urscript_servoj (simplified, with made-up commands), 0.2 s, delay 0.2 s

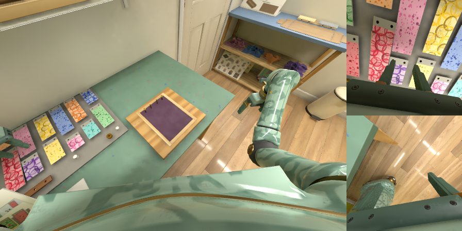R joints 29 14 26 92 114 159 82, 439 -457 15, 0 0 -100, 0 -100 0, 110. L joints 59 98 -76 98 113 -77 62, 324 584 78, 0 1 -100, 64 -77 -1, 42. Torso joints 312. Base. Camera 143 -7 532, 51 -6 -86, -11 -99 0
right: servoj([0.4989, 0.2454, 0.4544, 1.6105, 1.9811, 2.7771, 1.4396])
right: rq_move(0)
left: servoj([1.0295, 1.7125, -1.3231, 1.7109, 1.9752, -1.3411, 1.0747])
left: rq_move(157)
set_torso([0.312])
set_base([0.000, 0.000, 0.0000])

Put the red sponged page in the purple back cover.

right: servoj([0.4994, 0.2451, 0.4548, 1.6098, 1.9813, 2.7761, 1.4399])
left: servoj([1.0114, 1.7011, -1.3491, 1.4727, 2.0752, -1.3123, 0.7765])
left: rq_move(110)
set_base([0.000, 0.000, -0.0005])
